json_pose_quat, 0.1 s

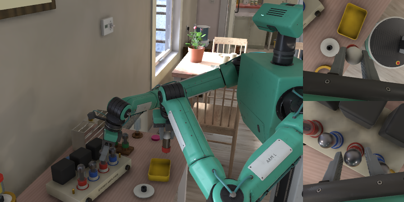R 735 -15 128, 34 1 -94, -1 -100 -1, 42. L 493 59 240, -1 -36 -93, -100 2 0, 28. Base. Camera 677 1036 806, -12 -91 -40, -99 12 1
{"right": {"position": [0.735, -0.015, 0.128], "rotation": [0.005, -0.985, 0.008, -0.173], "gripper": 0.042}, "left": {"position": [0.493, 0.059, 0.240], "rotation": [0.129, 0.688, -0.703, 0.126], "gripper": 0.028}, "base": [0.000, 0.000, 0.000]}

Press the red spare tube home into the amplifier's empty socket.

{"right": {"position": [0.735, -0.015, 0.148], "rotation": [0.006, -0.985, 0.008, -0.173]}, "left": {"rotation": [0.128, 0.688, -0.703, 0.126], "gripper": 0.000}}
